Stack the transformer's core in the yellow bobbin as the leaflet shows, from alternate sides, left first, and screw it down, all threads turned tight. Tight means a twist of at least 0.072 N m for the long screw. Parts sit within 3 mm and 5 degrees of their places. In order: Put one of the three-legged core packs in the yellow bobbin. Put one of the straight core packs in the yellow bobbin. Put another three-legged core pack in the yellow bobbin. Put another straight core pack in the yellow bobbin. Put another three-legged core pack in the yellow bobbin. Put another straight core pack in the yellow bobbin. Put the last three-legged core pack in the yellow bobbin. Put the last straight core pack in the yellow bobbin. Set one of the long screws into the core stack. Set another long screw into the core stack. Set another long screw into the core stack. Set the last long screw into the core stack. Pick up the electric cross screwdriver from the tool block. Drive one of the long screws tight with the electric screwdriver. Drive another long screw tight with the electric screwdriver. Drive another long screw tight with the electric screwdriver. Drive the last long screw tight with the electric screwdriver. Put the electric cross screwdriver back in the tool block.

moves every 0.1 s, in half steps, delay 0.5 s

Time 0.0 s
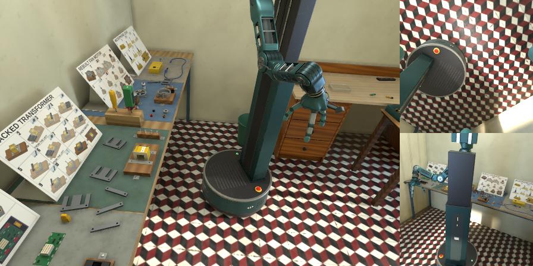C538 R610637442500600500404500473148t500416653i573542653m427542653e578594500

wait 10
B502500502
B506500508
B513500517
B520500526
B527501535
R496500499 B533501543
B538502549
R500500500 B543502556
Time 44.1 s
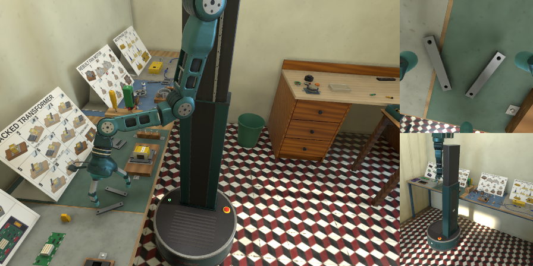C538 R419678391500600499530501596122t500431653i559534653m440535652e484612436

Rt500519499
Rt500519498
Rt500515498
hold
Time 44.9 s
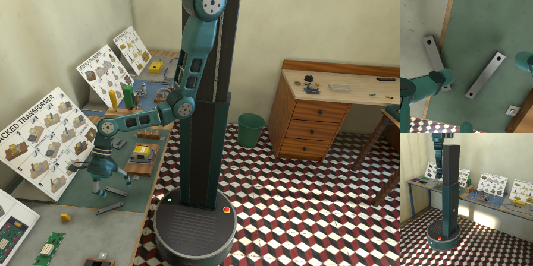C538 R419679391499600499530501596091t500477654i559534653m440535652e484612436

R499544498
R499544498500502500500
R500538500500502500500
R500528500
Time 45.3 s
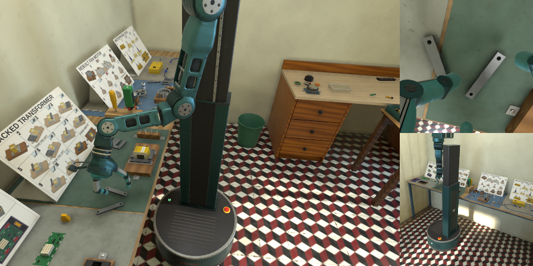C538 R419679391499600499530501596086t500484653i559534653m440535652e484612436

R500514500
hold
hold
Ri491495500m508495500
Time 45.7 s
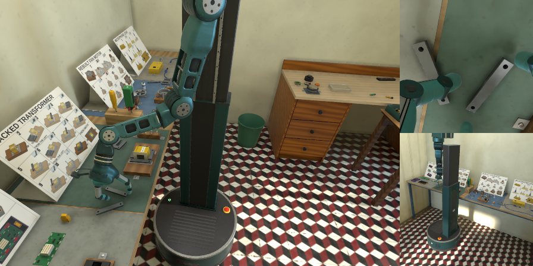C538 R419688391500600500532500595086t500484653i559534653m440535652e482612435

Ri487492501m515492501
Ri487493500m514492500
Ri488493499m511494500
R500502500i486492499m514492499
R500504500i484491499m517490499
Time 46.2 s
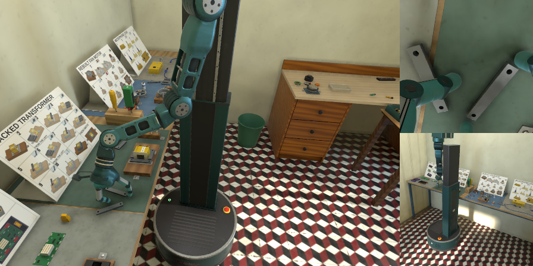C538 R419690391500600499532501595086t500484653i559534653m440535652e481611434

Ri483490498
hold
hold
R501496502
R504488505
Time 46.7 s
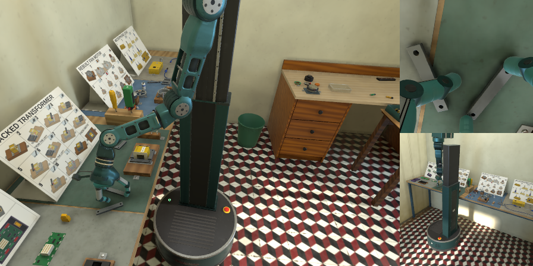C538 R419690391500600500532500595069t500484653i549528653m451528653e481611434

R512478520500498500500
R523470537500494500500
R537470565500486500500
R548472584500480500500
R555474593500476500500
R554474591502476499500
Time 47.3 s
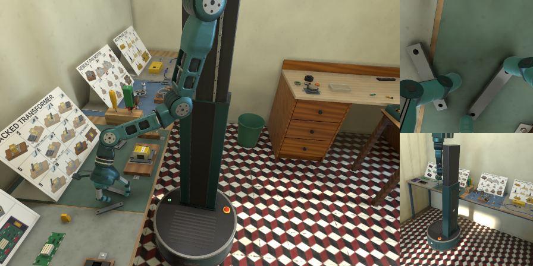C538 R419689391500600500532500595069t500484653i548528653m451528653e482612435

R546478576502480499500
R536484561502486499500
R522500542
R514514527
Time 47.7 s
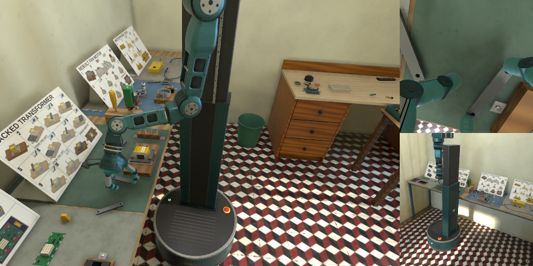C538 R426683403500600499524501597069t500484653i548528653m451528653e492614441

R508514514
hold
R500500500502500499500
hold
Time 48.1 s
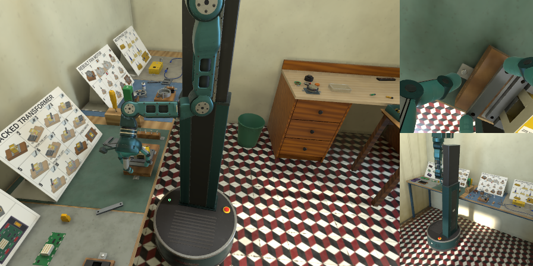C538 R436678419499600499510501600069t500484653i548528653m451528653e503614444

R499500502
R498502509
R499502517500502500500
R499504519
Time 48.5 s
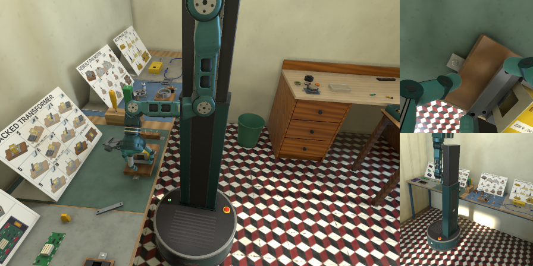C538 R438680423499600499509501600069t500484653i548528653m451528653e505614444

R501504518
R501504512
R500502508
R502502506
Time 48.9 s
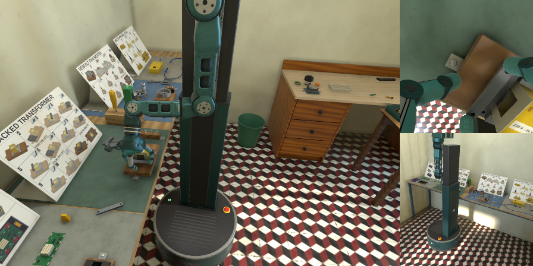C538 R438681424500600500509500600069t500484653i548528653m451528653e505614444

hold
R501500502
hold
hold
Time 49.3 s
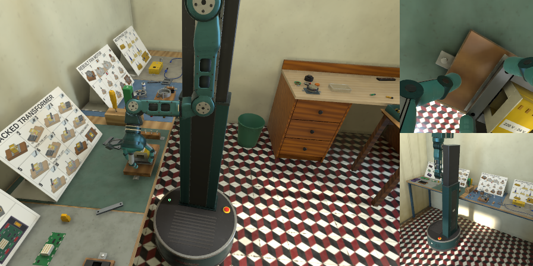C538 R438682427500600500510500600069t500484653i548528653m451528653e505614444

Rt500487499i512507499m488507499
Rt500482502i515509498m485509498
Rt500475504i518510497m482510497
Rt500474503i509505499m490506498
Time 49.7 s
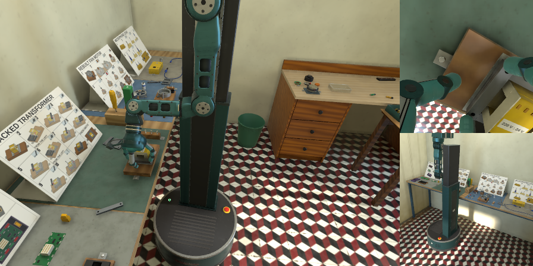C538 R438682428500600500510500600069t500484653i548528653m451528653e505614444

Rt500476501i500500501m500500501
Rt500479498i496498502m504497502
Rt500482496m505497501
hold
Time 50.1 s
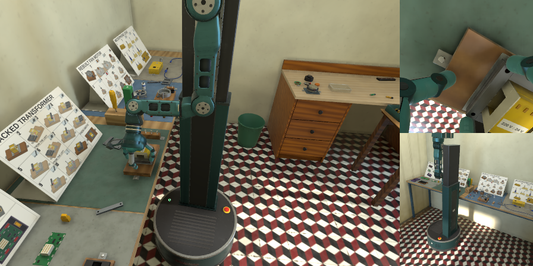C538 R438682428500600500510500600087t500473653i555532653m444532653e505614444

hold
hold
R500478508
R501456518500502500500
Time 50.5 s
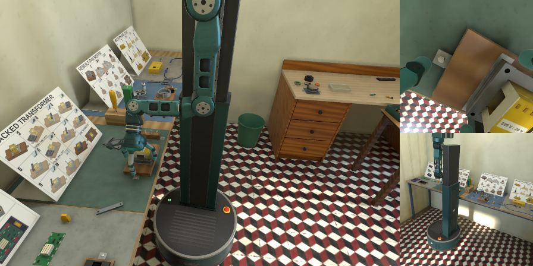C538 R438682428500600500510500600118t500443656i562536652m437536652e505614444

R502438543500506500500
R495436566499508498500
R469450581499512498500
R439470586500514500500
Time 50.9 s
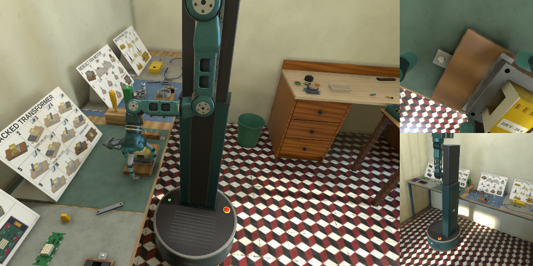C538 R438681428500600500510500600122t500431652i560535653m440535652e505614444

R416494579502516499500
R403510569501518498500
R398522558502516499500
R397528549502516499500
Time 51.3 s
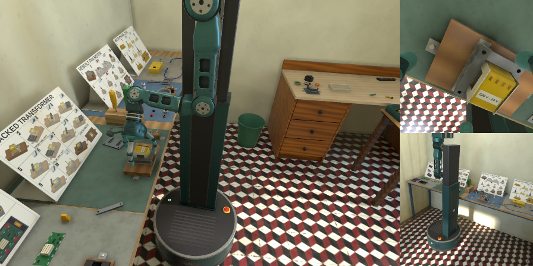C538 R438670436499600499513501599122t500431652i560535653m440535652e505614443

R402532544502514501500
R409532540501512502500
R430534532
R454532521501504502500
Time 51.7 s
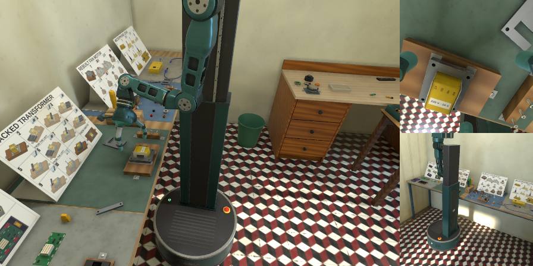C538 R422668452500600499524501597122t500431652i560535653m440535652e488613448

R479520508
hold
R502500499
R502500499
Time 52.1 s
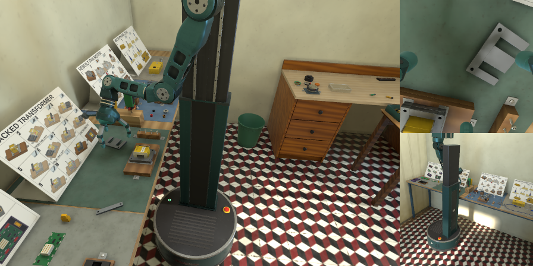C538 R401674462501600500534500594122t500431652i560535653m440535652e468607456

R500506500
R500528500
R501550498
R503556497
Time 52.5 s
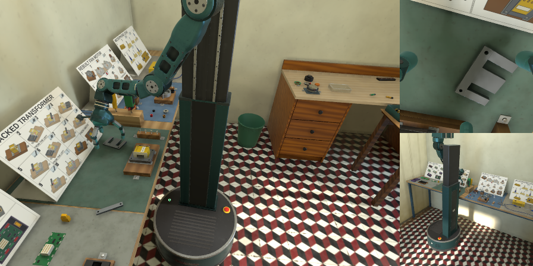C538 R395679465500600500536500593122t500431652i560535653m440535652e461603459

R503546497
R502524499
R500508500
hold
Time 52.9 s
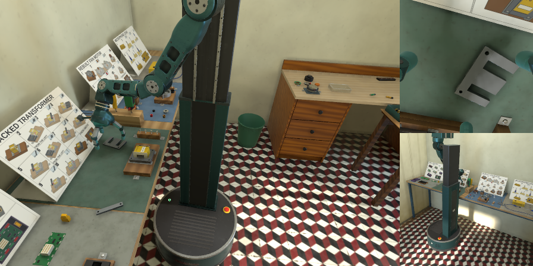C538 R395681465500600500536500593122t500431652i560535653m440535652e460602459

hold
Ri492495500m508495500
Ri486492501m515491501
Ri487492500m514492500
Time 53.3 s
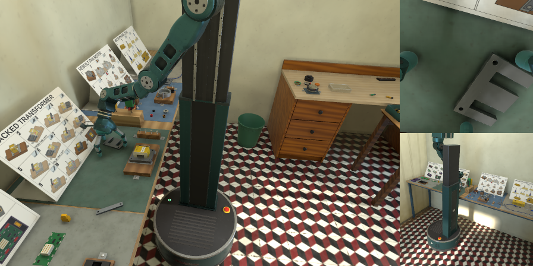C538 R396690464500600500535500594122t500431652i560535653m440535652e455599461

Ri489494499m511494500
R502502499i487492499m515491499
Ri485491498m517490498
Ri483490498
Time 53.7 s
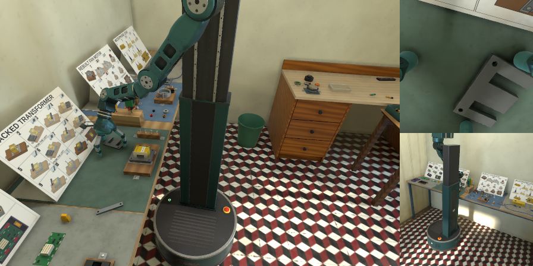C538 R396690464500600500535500593116t500431652i556532653m444532652e455599461

hold
hold
R502496499
R503484497
R509466489500498500500
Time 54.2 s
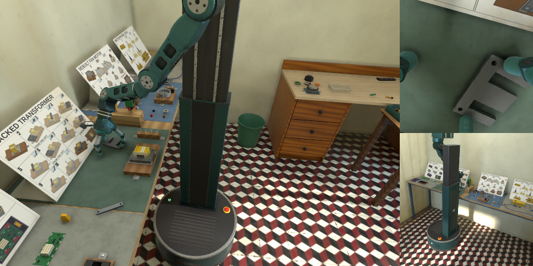C538 R396690464500600500535500593105t500431652i549528653m451528652e455599461

R518448476
R534432459500494500500
R546420448500490500500
R553418437502486499500
R556424432502486499500
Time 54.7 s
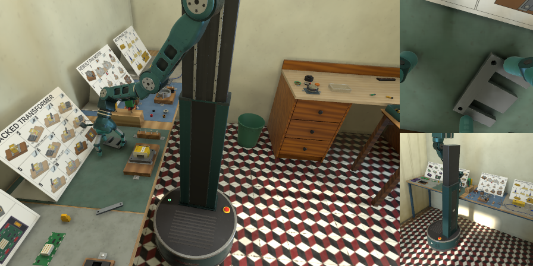C538 R396688464500600500535500593105t500431652i549528653m451528652e457601460

R562446425500484500500
R568468417499484498500
R573492411499484498500
R575510411500484500500
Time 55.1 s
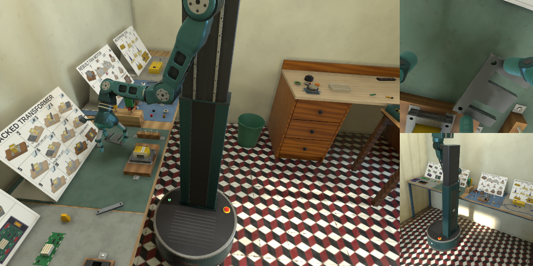C538 R405672453500600500529500596105t500431652i549528653m451528652e474609452

R573526413500486500500
R567536421498488499500
R556544439498492499500
R544546459500494500500
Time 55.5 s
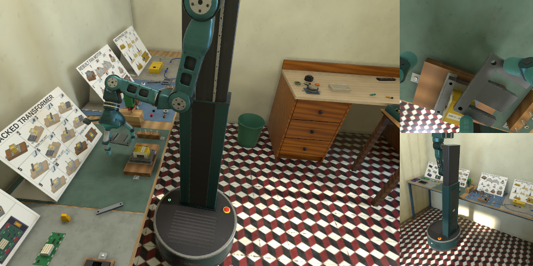C538 R417664439500600501520499598105t500431652i549528653m451528652e484613447

R527540486
R514534506
R505520509
hold
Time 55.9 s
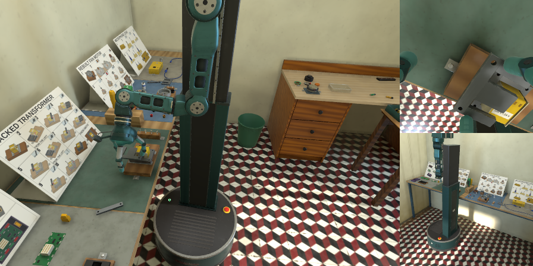C538 R432670422500600500510500600105t500431652i549528653m451528652e499614444

hold
R500498500500500500500
R499498502
R500500506496500501500
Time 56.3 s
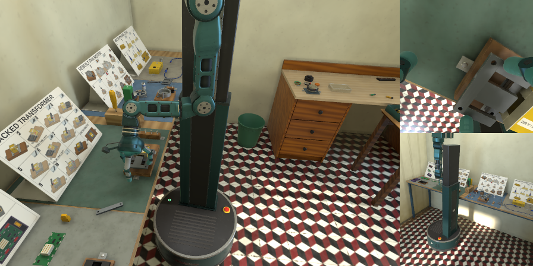C538 R438679419500600501508499600105t500431652i549528653m451528652e504614444

R498500509490500503500
R501500510
R501500510
R501500510
R500500508
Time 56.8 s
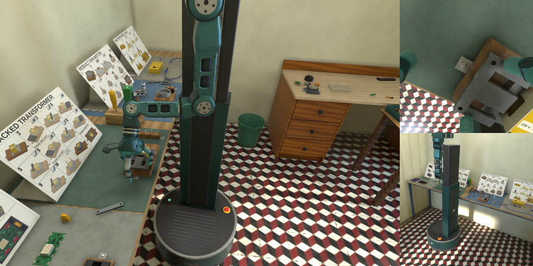C538 R437679420500600500508500600105t500431652i549528653m451528652e504614444

R500498506
hold
hold
R500498500
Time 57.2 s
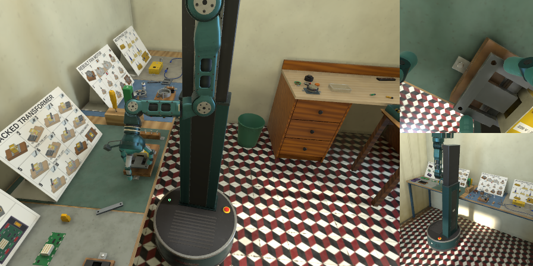C538 R437679422499600495508505600105t500431652i549528653m451528652e505614444

R501498502
R502498516
R503500532
R504500543
R504498543
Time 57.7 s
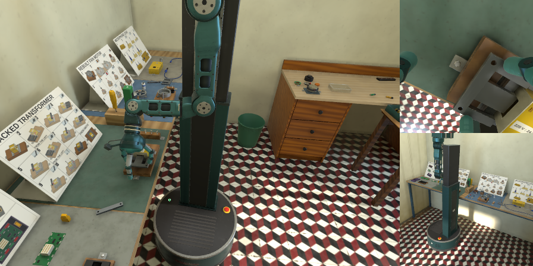C538 R437679423499600496508505600105t500431652i549528653m451528652e505614444

R504498536
R503500526
R502500514
hold
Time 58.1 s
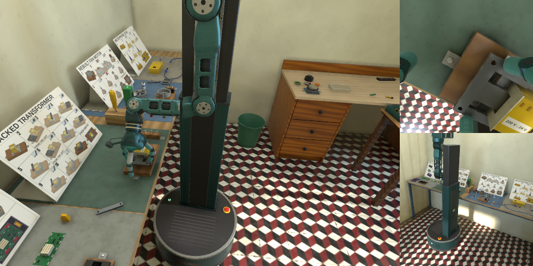C538 R438679427499600495508505600105t500431652i549528653m451528652e505614444

hold
R501500502i496498500m505497500
Ri499499500m502499500
Rt500499500i501500500m499500500
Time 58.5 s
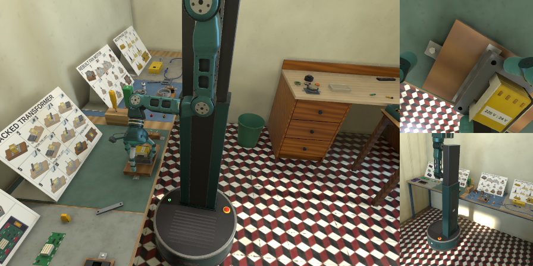C538 R438679434498600495508505600105t500431652i549528653m451528652e505614443

R499498498t500498500i501501500m499501500
R497486482500498500500t500497500i502501500m498501500
R491474459500494500500t500497500i507504500m493504500
R483480424502486499500t500496500i510506500m490506500
R474492393502476499500t500500501
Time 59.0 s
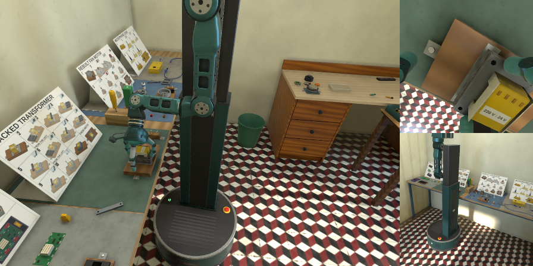C538 R438679434499600496508505600105t500431652i549528653m451528652e505614443

R472500377502468499500t500503500
R470502371502464499500t500504500
R470502369502460499500
R470502369500460500500t500501500
